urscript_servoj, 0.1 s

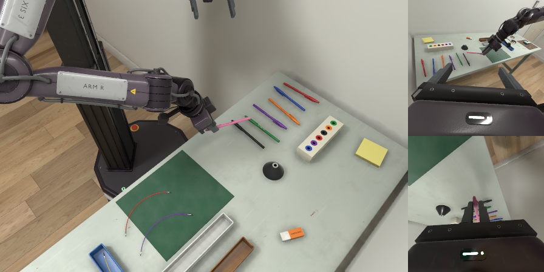R joints -38 45 -1 114 -28 -32 43, 344 -284 890, 44 17 -88, -35 94 1, 12. L joints 7 63 -49 120 -24 13 -140, 348 38 1056, 18 -91 -37, -96 -24 11, 110. Torso joints 912. Camera 324 -845 1610, -1 59 -81, 100 1 0
servoj([-0.6554, 0.7855, -0.0260, 1.9820, -0.4928, -0.5546, 0.7430]) # right
rq_move(227) # right
servoj([0.1285, 1.1038, -0.8476, 2.0926, -0.4212, 0.2316, -2.4464]) # left
rq_move(0) # left
set_torso([0.912])

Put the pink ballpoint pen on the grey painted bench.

servoj([-0.7819, 0.7118, 0.0298, 2.0260, -0.3275, -0.6314, 0.7927]) # right
rq_move(232) # right
servoj([0.1292, 1.1030, -0.8477, 2.0917, -0.4218, 0.2311, -2.4461]) # left
